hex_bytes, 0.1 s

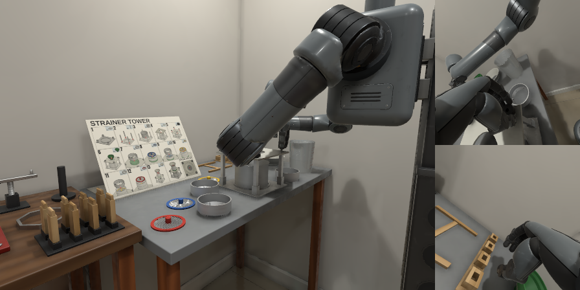R 114 206 1359, -16 97 18, -69 -24 68, 38, tips 16 20 123, 26 74 125, 6 74 125, -13 40 66. L 251 146 954, -2 100 -2, -35 -2 -94, 22, tips 17 -29 123, 25 -66 124, 6 -68 124, -14 -43 56. Base. Camera 312, 0 15 99, 100 0 0

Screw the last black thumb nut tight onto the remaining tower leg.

8008008008008008009C38008008008008008008008008008008008008138057FF800800800EE0800800800800800800800800800800800800800800800
